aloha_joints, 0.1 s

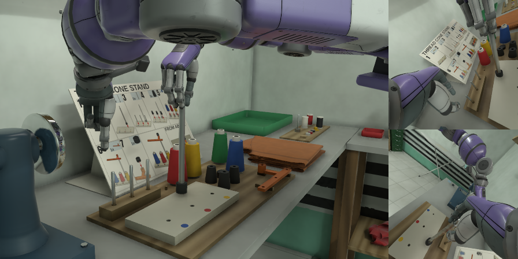R joints 117 15 -81 77 108 -68 -34, 514 93 252, 0 -1 -100, -7 100 -1, 18, tips 15 30 124, 24 64 125, 7 64 125, -10 40 66. L joints 127 62 -107 90 105 -46 -17, 576 273 184, 0 1 -100, -77 64 0, 10, tips 15 -29 124, 15 -64 125, 6 -43 75, -10 -40 66. Torso joints 416. Base. Camera 41 734 360, 55 -81 -21, -82 -57 1
[2.216, 1.082, -1.867, 1.575, 1.828, -0.799, -0.303, 0.10, 0.015, -0.029, 0.124, 0.015, -0.064, 0.125, 0.006, -0.043, 0.075, -0.010, -0.040, 0.066, 2.048, 0.262, -1.409, 1.349, 1.879, -1.190, -0.598, 0.19, 0.015, 0.030, 0.124, 0.024, 0.064, 0.125, 0.007, 0.064, 0.125, -0.010, 0.040, 0.066, 0.416, 0.000, 0.000, 0.000]

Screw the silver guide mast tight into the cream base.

[2.215, 1.081, -1.868, 1.576, 1.827, -0.798, -0.303, 0.10, 0.014, -0.029, 0.124, 0.015, -0.064, 0.126, 0.006, -0.043, 0.075, -0.010, -0.040, 0.066, 2.024, 0.129, -1.346, 1.086, 1.999, -1.433, -1.052, 0.10, 0.015, 0.034, 0.124, 0.024, 0.059, 0.125, 0.007, 0.059, 0.125, -0.010, 0.040, 0.066, 0.417, 0.000, 0.000, 0.000]
